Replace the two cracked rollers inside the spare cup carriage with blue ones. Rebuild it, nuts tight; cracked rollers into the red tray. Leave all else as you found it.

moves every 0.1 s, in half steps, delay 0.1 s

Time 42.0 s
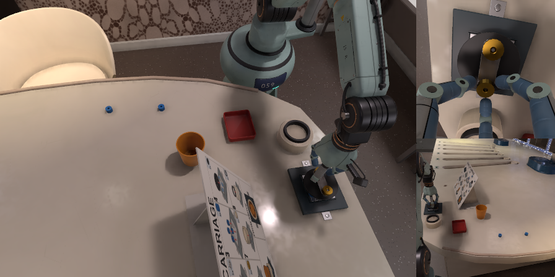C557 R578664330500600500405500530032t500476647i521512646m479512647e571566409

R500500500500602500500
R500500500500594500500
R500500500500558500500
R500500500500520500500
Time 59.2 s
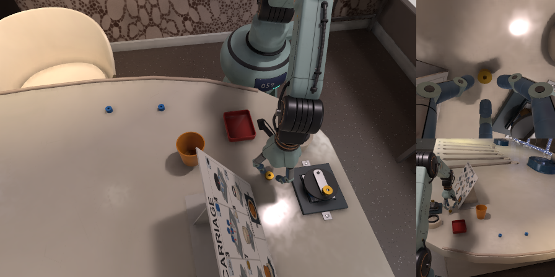C557 R547666332500600500600500493036t500474647i523513646m477513646e558565409

R512472493500534500500
R516474492500534500500
R518478491500536500500
R520480490499534498500
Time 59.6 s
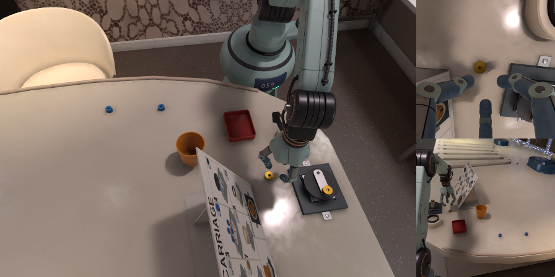C557 R550661331500600500596500471036t500474647i523513646m477513646e559564410

R522480490499534498500
R524484489500536500500
R526488488500536500500
R527490488500534500500
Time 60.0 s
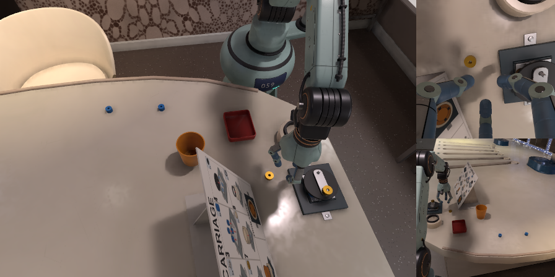C557 R556657328500600500582500443036t500474647i523513646m477513646e561565410

R526490488500534500500
R527490488500534500500
R529492487499536498500
R527496488499536498500
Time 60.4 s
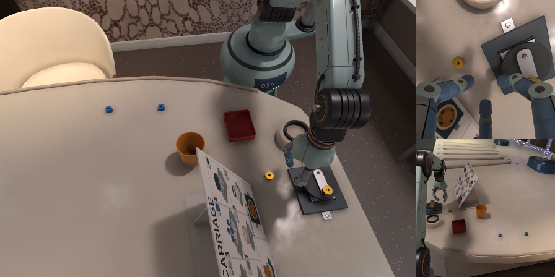C557 R561655325500600500567500426036t500474647i523513646m477513646e563566409

R527498488502534499500
R527498488502534499500
R529498485500534500500
R527500488500534500500
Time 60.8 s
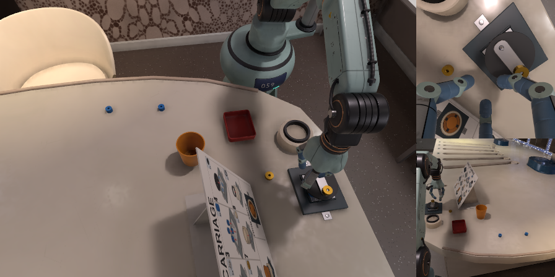C557 R568654322500600500541500409036t500474647i523513646m477513646e566569406

R529502487500534500500
R529502485497536499500
R527502488499536498500
R527504488500534500500
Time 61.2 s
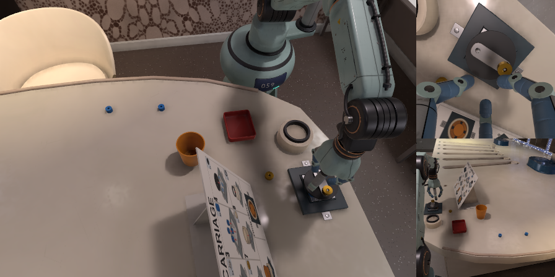C557 R574655319500600500515500401036t500474647i523513646m477513646e569572404

R527506488500534500500
R527508488500536500500
R524510489500532500500
R514506493500518500500
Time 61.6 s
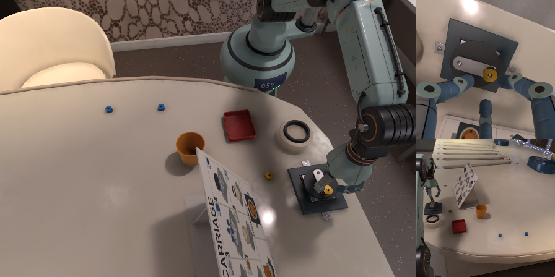C557 R580656316500600500489500401036t500474647i523513646m477513646e572575401

hold
hold
hold
hold
R502520499
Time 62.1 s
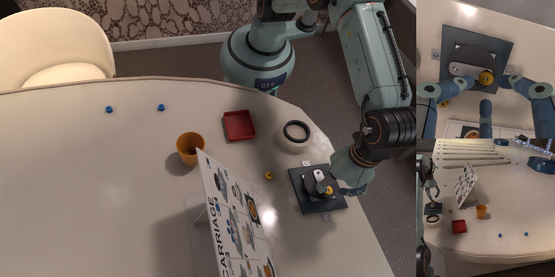C557 R580657316500600500487500401036t500474647i523513646m477513646e572576401

R502538499
R502538499
R500526500
R500516500
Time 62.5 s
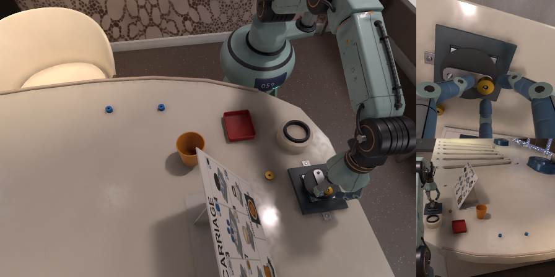C557 R581663316500600500487500401036t500474647i523513646m477513646e572578399

hold
hold
Rt500505500i497498500m504498500
hold
Rt500505500i497498500m504498500
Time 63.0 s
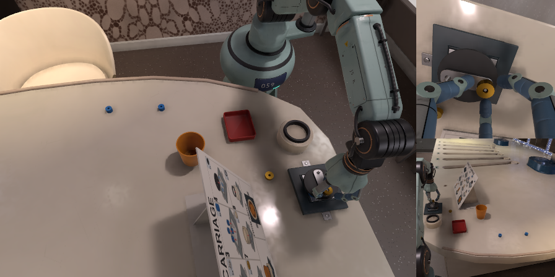C557 R581665316500600500487500401033t500476647i522513646m479512647e572578399

Rt500505500i497498500m504497500
Rt500505500i497498500m504497500
Rt500505500i497498500m504497500
Rt500500499i496498501m505498500
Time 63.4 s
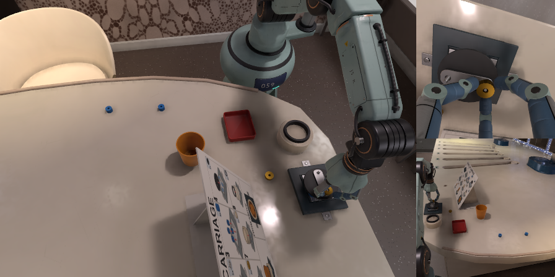C557 R581665316500600500487500401023t500481647i518510646m483510647e572578399

Rt500499499i496498500m500500499
Ri498499500m500500499
Rt500508498i494497497m508495496
Rt500513496i488493493m515492493
Rt500513495i487493492m516491492
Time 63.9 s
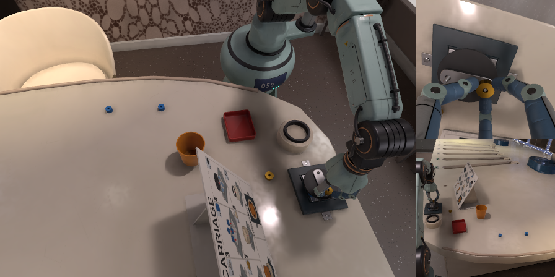C557 R581665316500600500487500401020t500482646i515509647m484509646e572578399

hold
hold
R500500500500488500500
R500500500500474500500i488493494
R500500500500460500500
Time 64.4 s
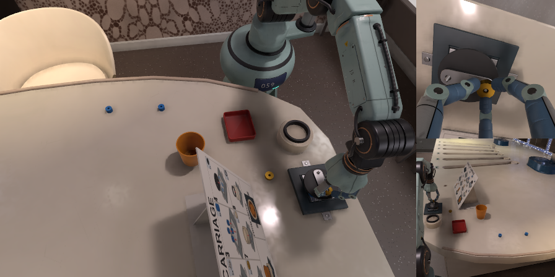C557 R581665316500600500491500400019t500483647i515509646m485509646e572578399

R500500500500450500500
R500500500500436500500
R500500500500426500500
R500500500500412500500t500512494i487492493m516492492
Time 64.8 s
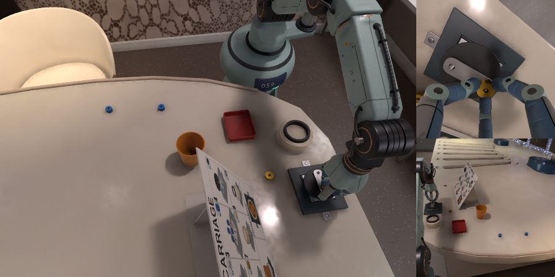C557 R581665316500600500536500407019t500483646i515509646m484509646e572578399

R500500500500400500500t500513494i486491492m518491491
R500500500498394501500t500515492i484490490m520490489
R502500499498394501500i483489490m520489488
R502500499500396500500
